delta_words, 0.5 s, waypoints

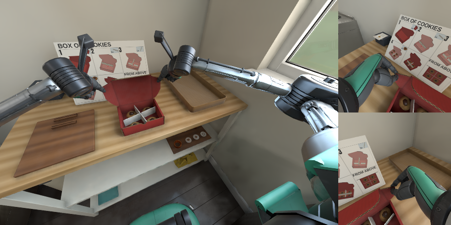R -31 262 484, -59 76 27, 43 2 90, 0, tips 13 37 123, 17 49 125, 6 44 64, -10 41 57, -21 40 52. L -258 265 384, 22 74 63, 95 -3 -30, 0, tips 12 -41 123, 17 -53 125, 7 -43 67, -10 -40 60, -21 -39 54. Base. Camera 431, 3 70 71, 100 -5 0

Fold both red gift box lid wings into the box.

R left 4 up 1 near 24 tipnear 1 cw 11 tipleft 2t506521492i504479490m500501499r500502498l500501499 L right 19 down 2 near 14 ccw 11 tipright 2t507480492i504520491m500499496r499498496l500499499 B500500500
